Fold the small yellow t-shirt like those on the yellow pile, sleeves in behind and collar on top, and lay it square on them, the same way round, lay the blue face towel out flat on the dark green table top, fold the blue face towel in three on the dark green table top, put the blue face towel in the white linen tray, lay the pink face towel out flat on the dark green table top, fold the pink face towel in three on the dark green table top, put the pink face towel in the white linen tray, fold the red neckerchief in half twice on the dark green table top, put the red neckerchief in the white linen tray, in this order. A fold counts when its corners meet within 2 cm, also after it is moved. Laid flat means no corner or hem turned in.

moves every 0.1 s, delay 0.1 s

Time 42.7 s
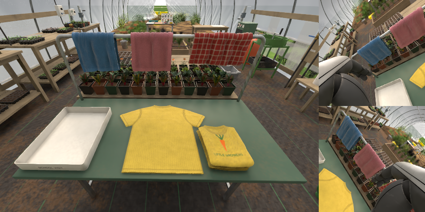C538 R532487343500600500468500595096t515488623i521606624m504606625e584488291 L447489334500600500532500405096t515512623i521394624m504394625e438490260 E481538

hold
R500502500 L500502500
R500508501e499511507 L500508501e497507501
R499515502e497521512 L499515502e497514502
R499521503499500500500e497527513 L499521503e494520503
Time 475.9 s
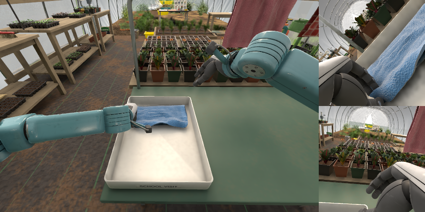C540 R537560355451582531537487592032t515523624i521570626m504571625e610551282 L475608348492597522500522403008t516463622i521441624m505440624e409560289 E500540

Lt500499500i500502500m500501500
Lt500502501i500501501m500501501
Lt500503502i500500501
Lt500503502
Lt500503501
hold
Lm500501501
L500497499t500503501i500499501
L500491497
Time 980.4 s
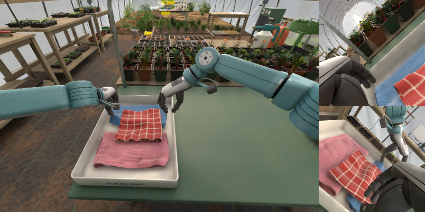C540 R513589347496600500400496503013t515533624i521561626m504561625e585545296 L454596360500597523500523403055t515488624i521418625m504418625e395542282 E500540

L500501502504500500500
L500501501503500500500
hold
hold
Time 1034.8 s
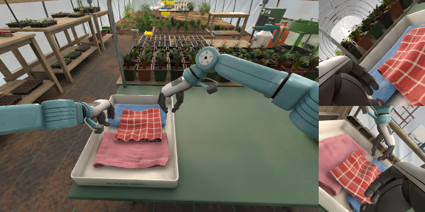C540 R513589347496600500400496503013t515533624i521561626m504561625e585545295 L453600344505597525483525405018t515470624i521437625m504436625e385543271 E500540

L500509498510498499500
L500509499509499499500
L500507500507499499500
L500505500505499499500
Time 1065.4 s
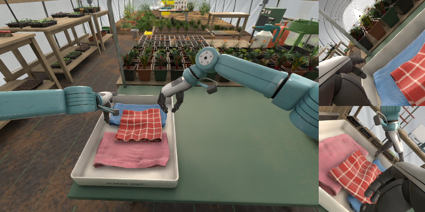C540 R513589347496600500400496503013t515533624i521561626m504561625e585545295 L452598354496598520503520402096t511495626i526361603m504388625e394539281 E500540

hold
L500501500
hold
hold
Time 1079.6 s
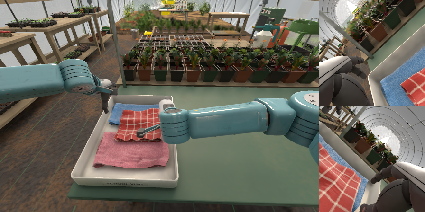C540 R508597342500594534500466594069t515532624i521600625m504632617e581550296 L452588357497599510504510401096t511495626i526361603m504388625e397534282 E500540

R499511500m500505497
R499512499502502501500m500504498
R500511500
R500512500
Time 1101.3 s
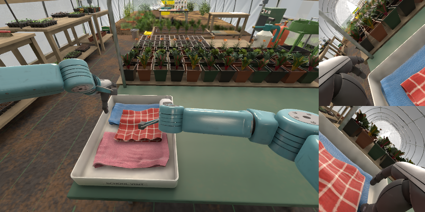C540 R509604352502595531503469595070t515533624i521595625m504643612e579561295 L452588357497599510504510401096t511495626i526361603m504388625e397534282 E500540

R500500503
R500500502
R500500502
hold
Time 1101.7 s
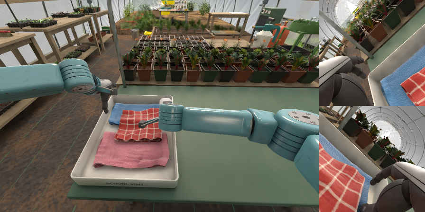C540 R509604353501595531503469595070t515533624i521595625m504643612e578561295 L452588357497599510504510401096t511495626i526361603m504388625e397534282 E500540

hold
hold
R500501500499500500500e500496501
R500502501498500501500
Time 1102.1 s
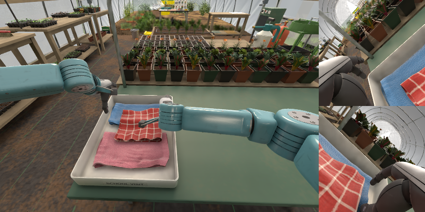C540 R509604353501595531503469595070t515533624i521595625m504643612e578561295 L452588357497599510504510401096t511495626i526361603m504388625e397534282 E500540

R500502501497501501500
R501503501496501501500
R500503501495500500500
R500503501496500500500
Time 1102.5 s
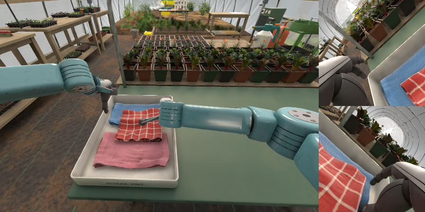C540 R509605354501597526504474597070t515533624i521595625m504643612e578560295 L452588357497599510504510401096t511495626i526361603m504388625e397534282 E500540

R500503501496500500500
R500503500495500500500
R500502499495500500500
R500502498495500500500
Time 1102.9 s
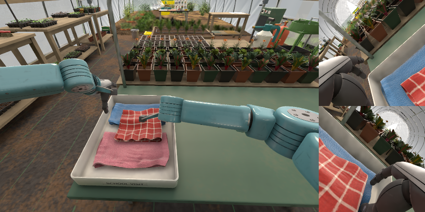C540 R509606354501598519504481598069t515534624i521595625m504643612e577560295 L452588357497599510504510401096t511495626i526361603m504388625e397534282 E500540

R500502499495500500500
R500501500494500501500
R500501501494500501500
R500502501495500500500
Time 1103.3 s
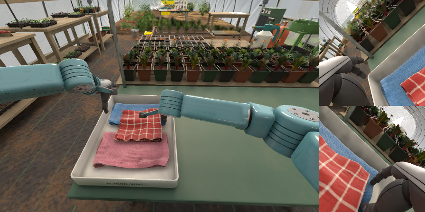C540 R509606353500599511504489599068t515535624i521595625m504643612e577559296 L452588357497599510504510401096t511495626i526361603m504388625e397534282 E500540

R500502501495500500500
R500501500495500500500
R500501500496500500500
R500502500
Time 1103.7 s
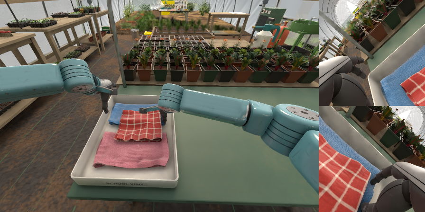C540 R509606353500600504504496600069t515535624i521595625m504643612e575558296 L452588357497599510504510401096t511495626i526361603m504388625e397534282 E500540

R500502500499500500500
hold
hold
Ri500502501
hold
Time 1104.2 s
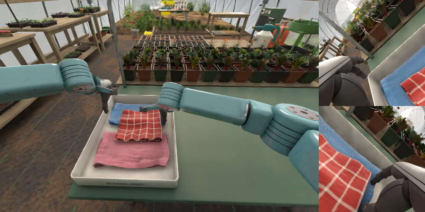C540 R509606353500600502504498600069t515535624i521595625m504643612e575558296 L452588357497599510504510401096t511495626i526361603m504388625e397534282 E500540

Ri500503500
Ri500506499
Ri500506499
Ri500506499
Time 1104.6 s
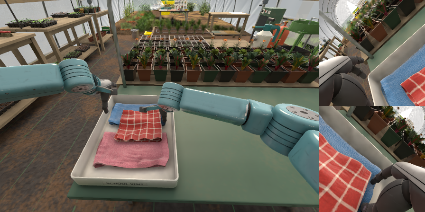C540 R509606353500600502504498600071t515535624i521599626m504643612e575558296 L452588357497599510504510401096t511495626i526361603m504388625e397534282 E500540

Ri500506498
Ri501506498
hold
hold
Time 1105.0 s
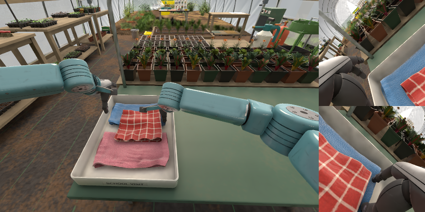C540 R509606353500600502504498600073t515535624i521604625m504643612e575558296 L452588357497599510504510401096t511495626i526361603m504388625e397534282 E500540

R501500501
R501498501
R500495500
R500493500
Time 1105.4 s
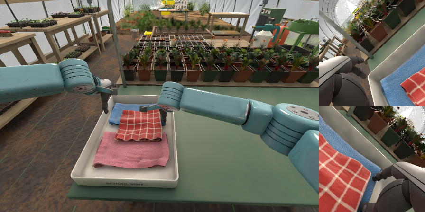C540 R509606353500600502504498600076t515535624i522608623m504643612e575558296 L452588357497599510504510401096t511495626i526361603m504388625e397534282 E500540

R500493500
R500494500
R500495500
R500496500
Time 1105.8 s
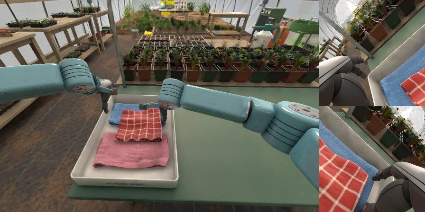C540 R509603353500600502504498600077t515533624i522608623m504643612e575557296 L452588357497599510504510401096t511495626i526361603m504388625e397534282 E500540

hold
hold
R500496500500496500500i499497501m500490506 L500500498t502511498i498507506m500505501
R500491499500492500500i499491502m500457514 L500499496499500500500t504518497i496529520
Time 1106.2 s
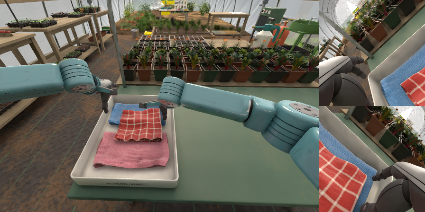C540 R509602353500600502504498600077t515533624i522608623m504643612e575556296 L452588357497599510504510401096t511495626i526361603m504388625e397534282 E500540

R501487498500488500500i499487502m500454512 L499498494i496531520
R501485497500485500500i500486500 L499498492498501499500t502508498i497521512
R501485497500484500500i500488500m500487500 L499499491498501499500i499510504m500501500
R502486497500484500500i500489500m500491500 L499499490498501500500
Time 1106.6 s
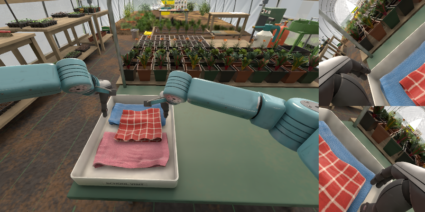C540 R509597352499600502487498599048t515533624i521594626m504598625e580554296 L452587355497600509503509400096t515512623i521391623m504393626e396533281 E500540

R502488497500483500500i500487500m500488500 L498499489498501500500
R502490497499483500500i500488500m500488500 L499499489i500497499
R502493497499484500500i500488500m500488500 L499500490498500499500
R502496498500484500500i500488500m500488500 L499500492
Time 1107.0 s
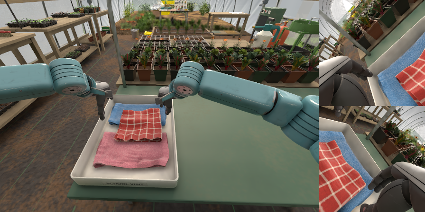C540 R510592351499600502463498593034t515533624i521579625m504585625e585552295 L451587350498600506502506400096t515512623i521398625m504394625e393533279 E500540

R502497498500484501500i500488500m500488500e510497497 L499500493
R501498498500484501500i500489500m500488500 L499500494499501500500
R502497498500484500500i500495500m500488500 L499500494
R502498498500483500500t500501500m499500500 L499500494
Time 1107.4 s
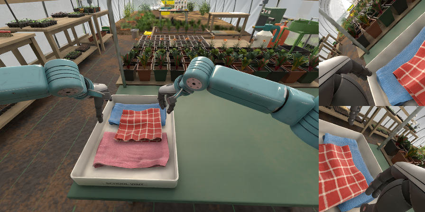C540 R511590350498600502442498582019t515533624i521565626m504570625e589551294 L451587347498600505501505400096t515512623i521395625m504394625e392533278 E500540

R502498498500483500500t501510497i500494498m500499499 L500500494499500500500
R502499498500484501500t500499500i500498500m500496500 L500500493
R502498498500484501500t501503499i500496499m500495500 L499500493499500499500
R502498498500484500500t501507498i500494498m500495499 L499501493
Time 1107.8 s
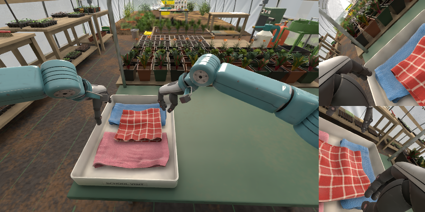C540 R511590349498600501424497565009t515538623i521559625m504565625e590552293 L451587344498600503501503400096t515512623i521395625m504394625e390533277 E500540

R502498498500483500500t500497501i500501500m500498500 L499501493499500500500
R502499498500483500500 L499501493
R503499497500483500500i500505502 L499500493499501500500
R502499497501484500500 L499500493
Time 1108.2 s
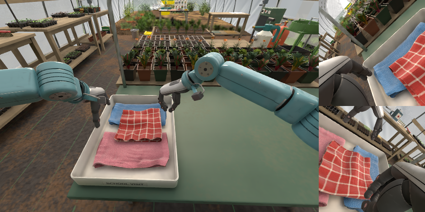C540 R512589348497600501410497544008t515536624i521559624m504561625e590553293 L450587341499600502501502400096t515512623i521395625m504394625e389533275 E500540

R502499497500484500500 L499500492499500499500
R502499498500484500500t500499500 L499501492e497497496
R503500498500484500500 L499501493499500500500
R503500498500486500500 L500500493
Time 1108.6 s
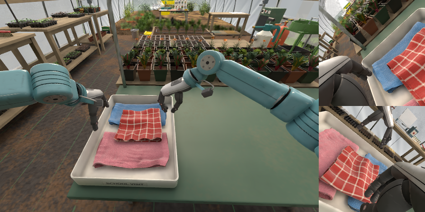C540 R513588347497600500402497521012t515533624i521561626m504561625e587554294 L450587337500600501501501400096t515512623i521395625m504394625e387533273 E500540

R502500498500489500500 L499500494499501500500
R501500499500492500500 L499500496
R500500499
hold
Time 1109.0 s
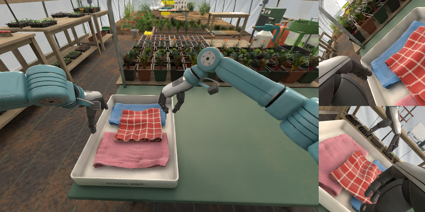C540 R514588346497600500400497504013t515533624i521561626m504561625e585554295 L450588335500600500500500400096t515512623i521395625m504394625e386533272 E500540

hold
hold
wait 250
R507494496500503500500t500497500i500503500m500503500e513495497 L498495497
R515488492500506500500t500492500i500508500m500508500 L495488493
